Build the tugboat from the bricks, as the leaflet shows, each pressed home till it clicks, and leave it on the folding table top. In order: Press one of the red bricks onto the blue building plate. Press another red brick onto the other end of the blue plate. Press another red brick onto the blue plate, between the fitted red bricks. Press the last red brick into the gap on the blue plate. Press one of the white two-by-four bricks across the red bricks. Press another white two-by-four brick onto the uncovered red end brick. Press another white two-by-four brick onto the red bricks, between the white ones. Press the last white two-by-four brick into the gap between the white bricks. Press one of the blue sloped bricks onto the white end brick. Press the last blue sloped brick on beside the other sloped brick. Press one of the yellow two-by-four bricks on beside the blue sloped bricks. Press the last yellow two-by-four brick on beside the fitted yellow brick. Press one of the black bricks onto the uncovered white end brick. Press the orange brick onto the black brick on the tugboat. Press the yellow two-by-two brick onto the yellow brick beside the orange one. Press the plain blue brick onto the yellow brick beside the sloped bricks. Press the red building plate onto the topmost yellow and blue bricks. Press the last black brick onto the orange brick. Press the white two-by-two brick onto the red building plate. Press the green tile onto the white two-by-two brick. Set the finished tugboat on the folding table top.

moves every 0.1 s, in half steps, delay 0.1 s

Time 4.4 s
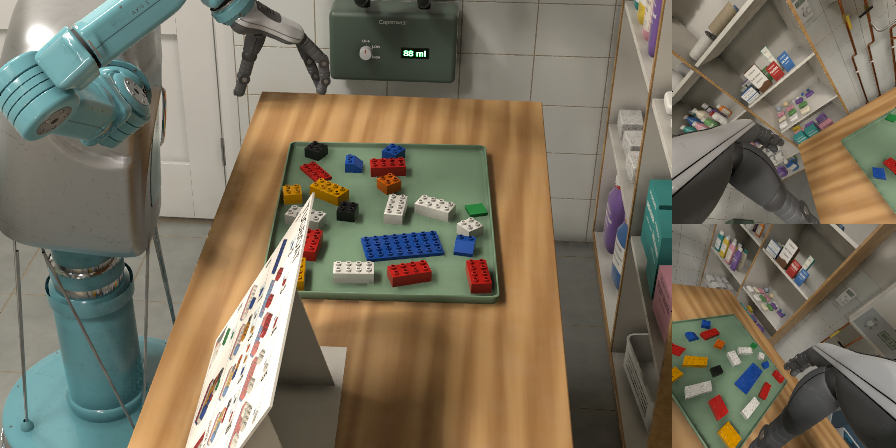C534 R478683620500600500599500515096t515488623i521606624m504606625e399668583 L510662735500600500401500485096t515512623i521394624m504394625e442652776

hold
B500497499
B501488495
B502477490
B503466485
B503456481
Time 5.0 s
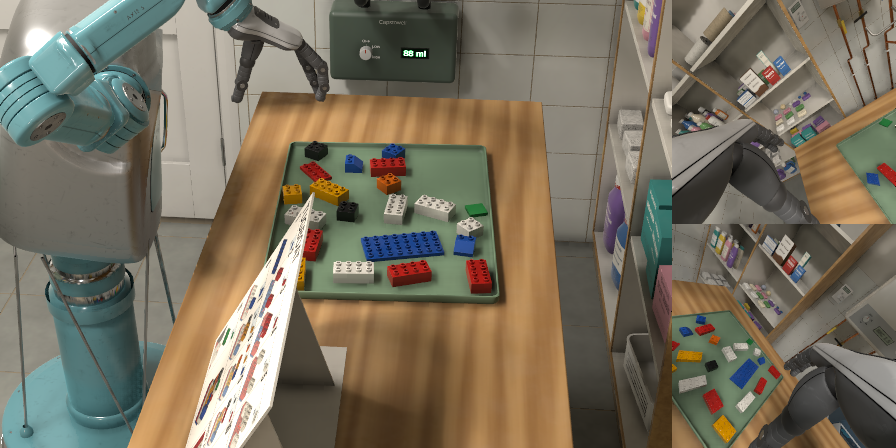C534 R478683612500600500599500513096t515488623i521606624m504606625e399668578 L513662726500600500401500487096t515512623i521394624m504394625e445652771

B503448478
B504442475
B504438473
B504436473
B504436473
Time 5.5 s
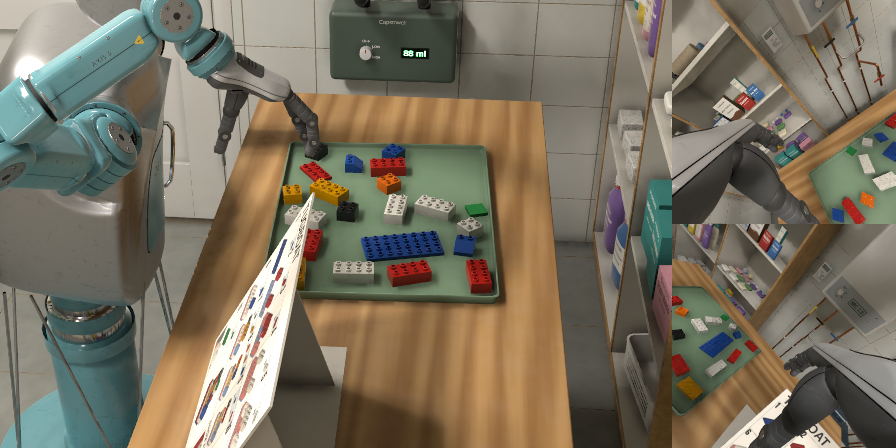C534 R475683571500600500600500504096t515488623i521606624m504606625e393668547 L520662682500600500400500497096t515512623i521394624m504394625e456652735

B504438473
B504443475
B503450478
B503458482
B502467486
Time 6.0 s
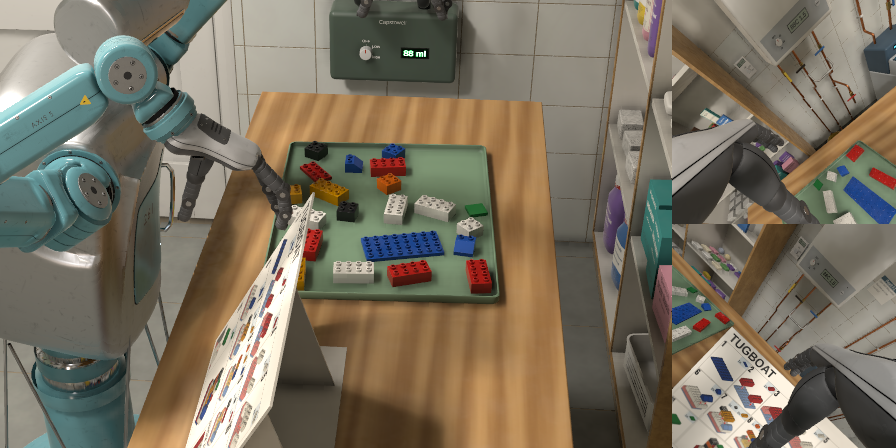C534 R467683528500600500600500494096t515488623i521606624m504606625e382668509 L523662633500600500400500507096t515512623i521394624m504394625e466652688

B502477490
B501489495
hold
hold
hold
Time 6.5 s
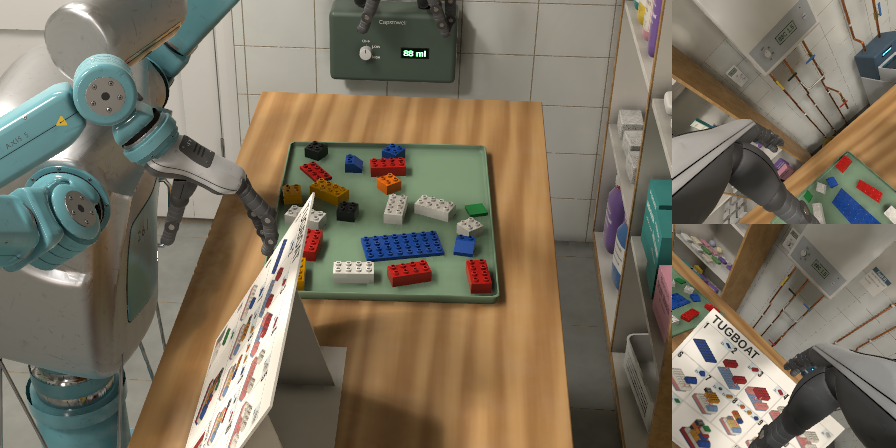C534 R466683521500600500600500492096t515488623i521606624m504606625e380668503 L523662625500600500400500508096t515512623i521394624m504394625e467652681

hold
hold
hold
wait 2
E503499
E521495
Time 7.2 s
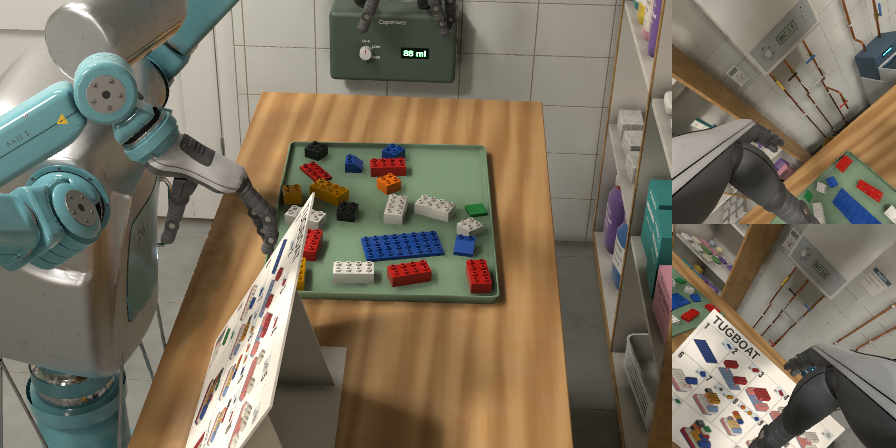C534 R466683521500600500600500492096t515488623i521606624m504606625e380668503 L523662625500600500400500508096t515512623i521394624m504394625e467652681

E551488
E583481
E604476
E608475
E593478
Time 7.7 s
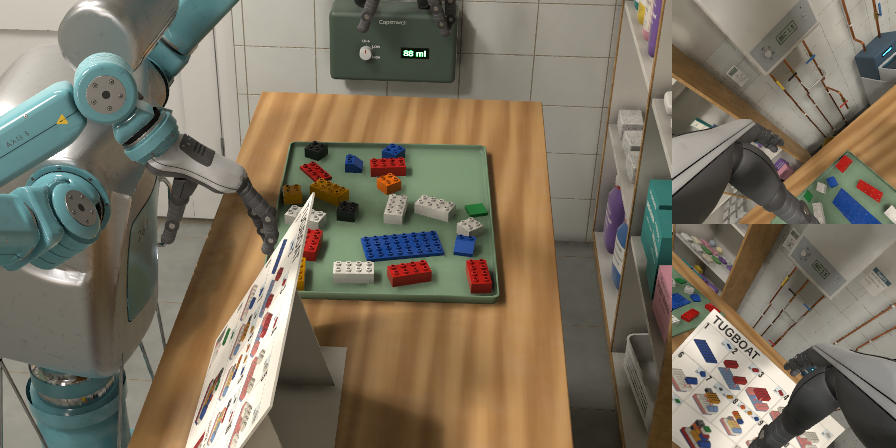C534 R466683521500600500600500492096t515488623i521606624m504606625e380668503 L523662625500600500400500508096t515512623i521394624m504394625e467652681

E562486
hold
hold
hold
hold
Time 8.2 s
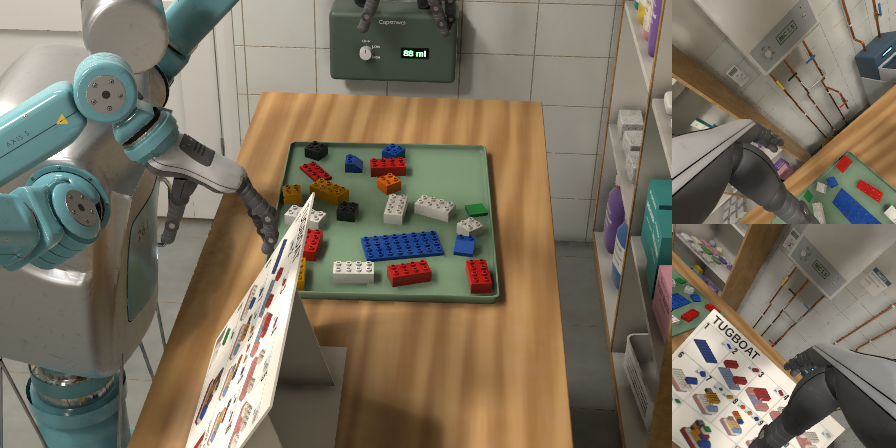C534 R466683521500600500600500492096t515488623i521606624m504606625e380668503 L523662625500600500400500508096t515512623i521394624m504394625e467652681

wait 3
Li499500500m500504500
Li498500500m500524497
Li496500500m501551480
Li495500500m502556456
Lm502537456
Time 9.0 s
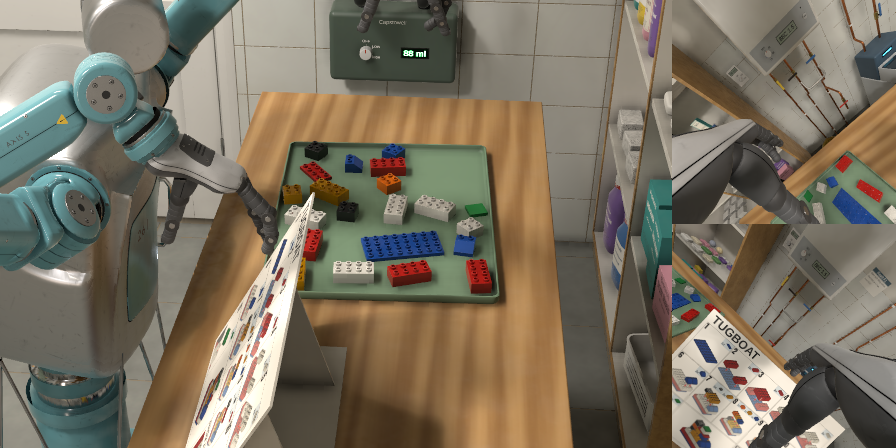C534 R466683521500600500600500492096t515488623i521606624m504606625e380668503 L523662625500600500400500508079t515512623i518394624m505442607e467652681

Lm501514471
Lm501503490
Lm500501494
L500502500t500499501i500503501
L507518496t500493501i500508501
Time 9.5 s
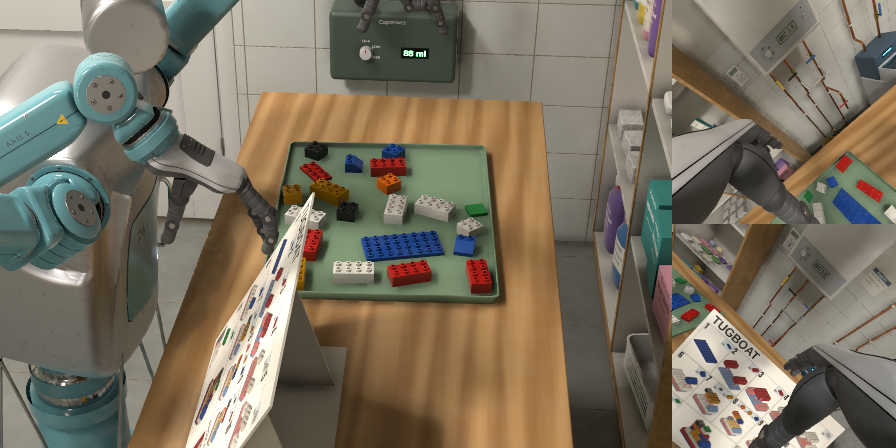C534 R466683521500600500600500492096t515488623i521606624m504606625e380668503 L523662625500600500400500508071t515512623i516396624m506456576e467652681

L517540490500498500500t500488502i500513501
L526568486500496500500t500487501
L531590481500496500500t500489501
L534602479500496500500t500494499i500506491e531536509
L536606480500496500500t500498497i500510484e530536505
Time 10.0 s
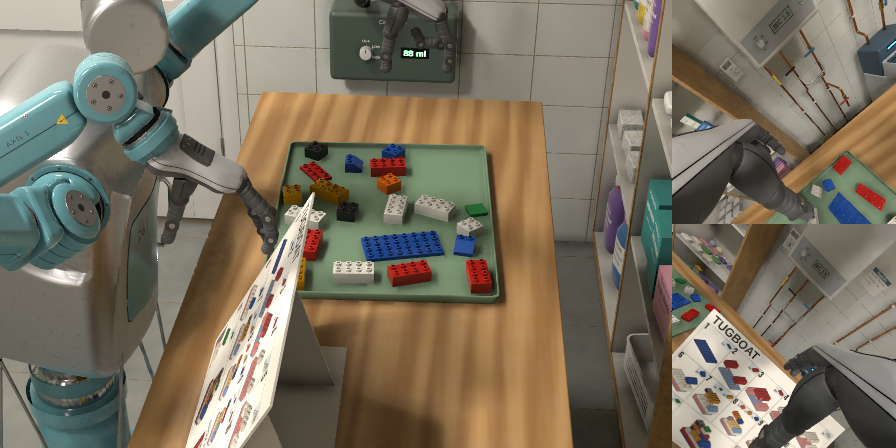C534 R466683521500600500600500492096t515488623i521606624m504606625e380668503 L530681621500600500400500506048t515497625i516412625m506456574e474659683

L534606479500496500500t500495493i500510483e529538499
L534604479500496500500t500491486i501509488
L534604477500496500500t500489484i501510496
L534604477498496500500t500490487i501510499
L534604479498496500500t501489493i501505500
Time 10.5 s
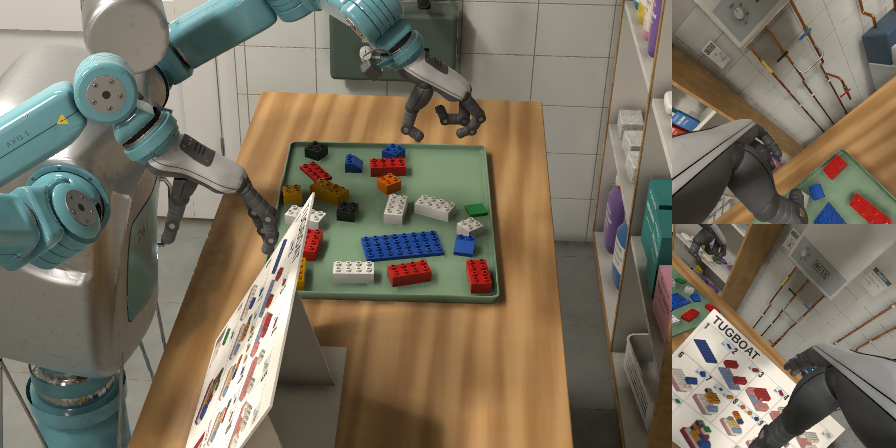C534 R466683521500600500600500492096t515488623i521606624m504606625e380668503 L539709615500600500400500502027t516484609i517429608m506456574e482671681

L534604479500496500500t501490498i500503500e520546476
L536604480500496500500t500500499i500503499
L536604478500496498500t500504500i500501500
L534604479500496498500t500500499
L532602479498496500500t501498500
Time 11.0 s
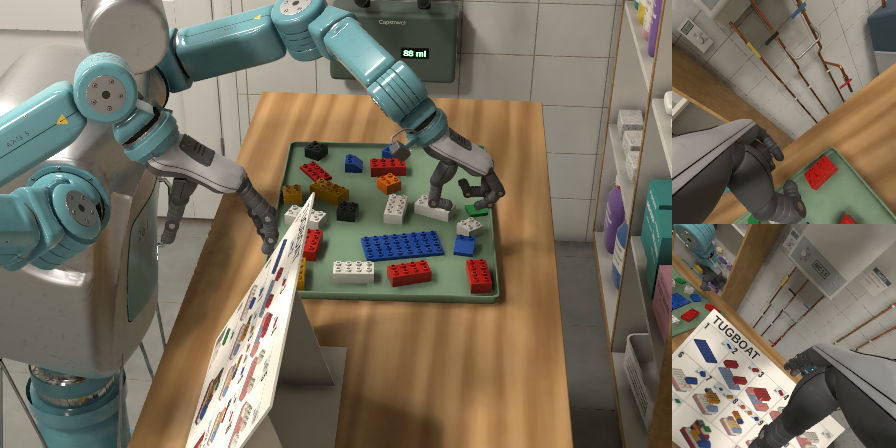C534 R466683521500600500600500492096t515488623i521606624m504606625e380668503 L549737610500600501400500498021t516480606i517432608m506456574e487685673

L526586486498496500500t500496500
L516564492t500497500
L507536496i500503499m500500499
Lt500499500i500501500m500501500
hold
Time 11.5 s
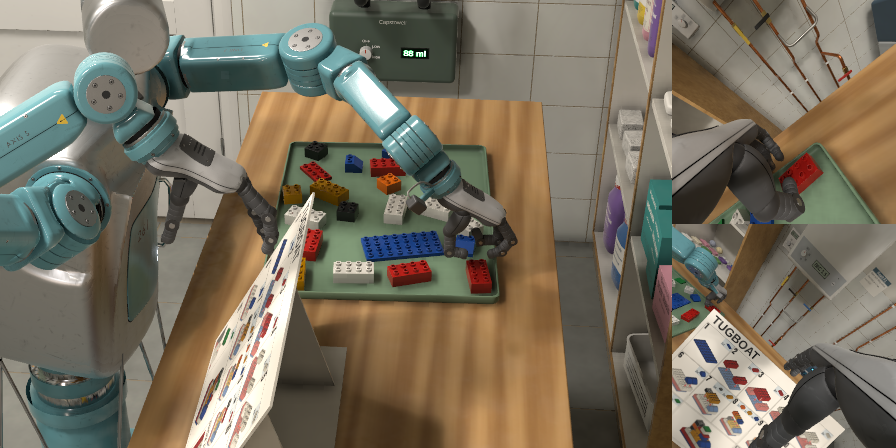C534 R466683521500600500600500492096t515488623i521606624m504606625e380668503 L553752607500600500400500496015t517475606i517433607m506456574e488695668

Lt501499500i500499500m500500501
Li500499500
hold
Lt500499500
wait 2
L506514501
L510528502e502528499
L508530502e505534497
